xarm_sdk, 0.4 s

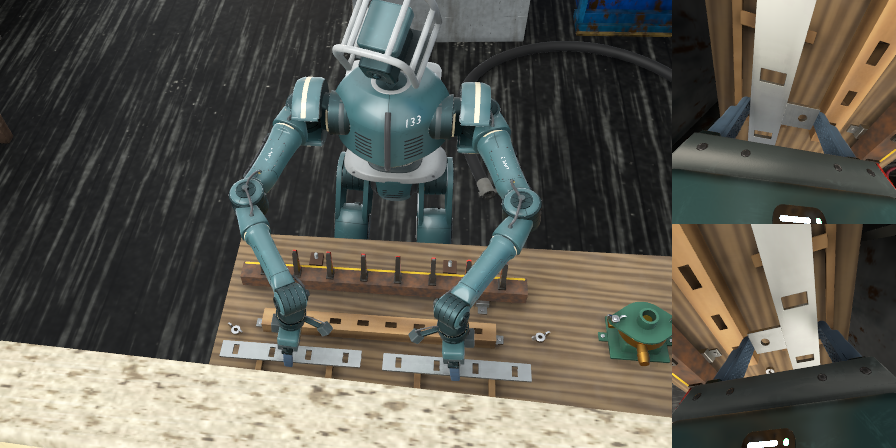R 609 -196 103, 0 -11 -99, 100 1 0, 88. L 606 198 102, 0 10 -99, -100 -1 0, 88. Base. Camera 1388 123 1589, -61 -14 -78, -13 99 -7
right.set_servo_cartesian([609.4, -195.8, 102.9, 179.9, 6.2, 90.6])
right.set_gripper_position(679)
left.set_servo_cartesian([605.7, 198.0, 102.4, 179.8, 6.0, -89.3])
left.set_gripper_position(679)
base.move(0.0, 0.0, 0.0)

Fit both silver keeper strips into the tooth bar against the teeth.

right.set_servo_cartesian([531.5, -191.5, 150.5, 179.9, 5.9, 90.1])
right.set_gripper_position(601)
left.set_servo_cartesian([529.3, 188.2, 151.3, 180.4, 6.4, -89.8])
left.set_gripper_position(601)
